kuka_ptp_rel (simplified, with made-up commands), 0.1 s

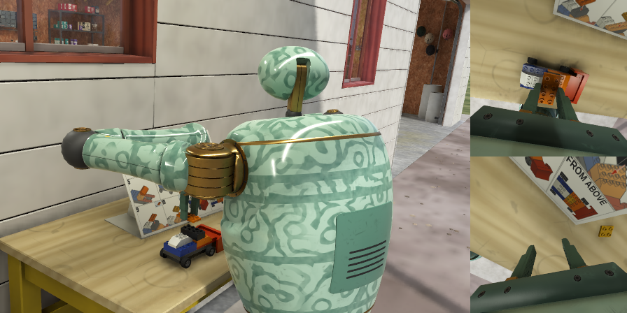R joints 110 41 -105 102 120 -94 19, 528 -197 85, 0 0 -100, 93 -35 0, 52. L joints 104 38 -89 136 126 -111 -29, 361 122 124, 1 1 -100, 28 -96 -1, 31. Torso joints 214. Base. Camera -621 733 590, 77 -59 -25, -59 -80 8

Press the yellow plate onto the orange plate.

R: PTP_REL {A1 -1.03, A2 -0.80, A3 0.54, A4 -6.07, A5 0.60, A6 -0.28, A7 -2.88}
L: PTP_REL {A1 -0.80, A2 -0.28, A3 -0.34, A4 0.40, A5 -1.61, A6 0.15, A7 0.37}
L: GRIP(18.6)
